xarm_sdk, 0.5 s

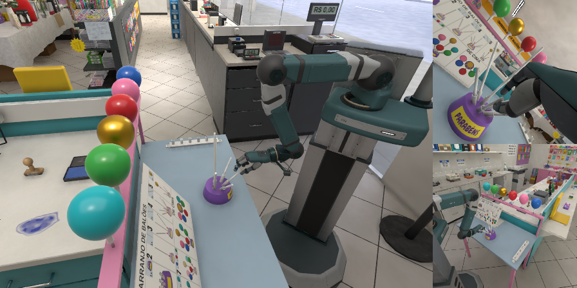R 322 -318 1, 34 -51 -79, 52 -59 61, 10, tips 15 29 124, 15 64 126, 7 44 73. Base. Camera 978 -18 673, -67 -43 -60, -55 83 3
arm.set_servo_cartesian([322.2, -317.9, 0.8, 142.0, 3.7, 38.7])
arm.set_gripper_position(85)
arm.move_thumb(14.9, 29.4, 124.3)
arm.move_index(15.2, 64.3, 125.6)
arm.move_middle(6.5, 43.8, 73.4)
base.move(0.0, 0.0, 0.0)

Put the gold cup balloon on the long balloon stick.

arm.set_servo_cartesian([315.6, -308.3, 17.7, 142.0, 3.7, 38.8])
arm.set_gripper_position(132)
arm.move_thumb(14.9, 25.7, 124.3)
arm.move_index(15.2, 68.2, 125.6)
arm.move_middle(6.5, 43.8, 74.0)
